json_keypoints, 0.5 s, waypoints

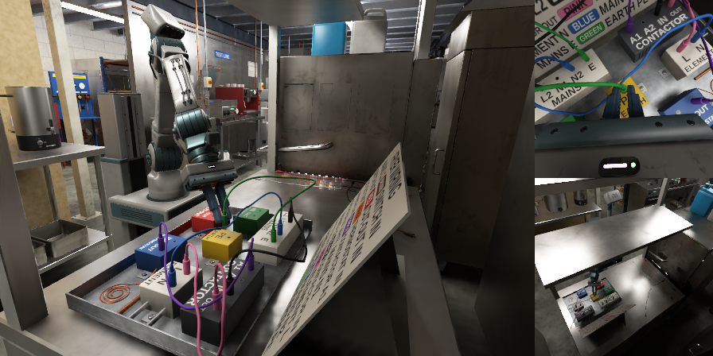R 547 -355 106, 52 -29 -80, -49 -87 0, 11. Base. Camera 865 -839 356, -39 88 -28, 91 41 1
{"arm": {"points": [484.6, -319.6, 203.0, 554.0, -341.7, 106.4, 539.0, -368.4, 106.6]}, "base": [0.0, 0.0, 0.000]}

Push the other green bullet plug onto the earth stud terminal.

{"arm": {"points": [489.1, -317.5, 188.6, 555.9, -344.0, 91.9, 546.1, -361.4, 92.0]}}
